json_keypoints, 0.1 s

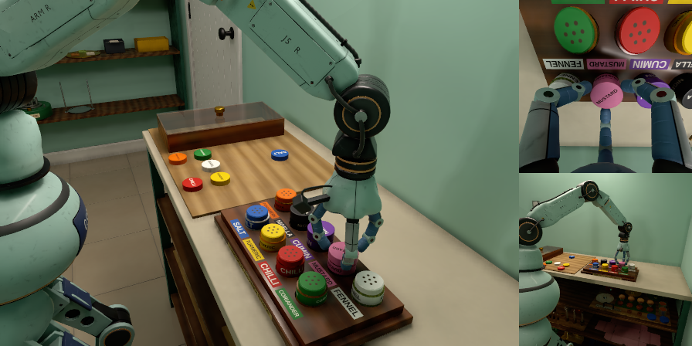R 475 -358 73, 1 -1 -100, 50 87 0, 49, tips 0 -31 146, 30 17 146, -28 16 146. Base. Camera 136 -768 494, 36 81 -47, 91 -40 0
{"arm": {"points": [473.8, -357.2, 192.9, 457.4, -387.9, 73.0, 491.7, -328.1, 72.8], "thumb": [0.0, -31.0, 145.6], "index": [29.6, 16.7, 146.0], "middle": [-28.0, 16.3, 145.5]}, "base": [0.0, 0.0, 0.000]}

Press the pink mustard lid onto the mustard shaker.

{"arm": {"points": [472.6, -348.2, 208.9, 448.6, -392.2, 89.1, 498.1, -305.8, 88.8], "thumb": [0.0, -47.0, 146.5], "index": [41.9, 24.2, 146.0], "middle": [-42.0, 24.3, 146.5]}}
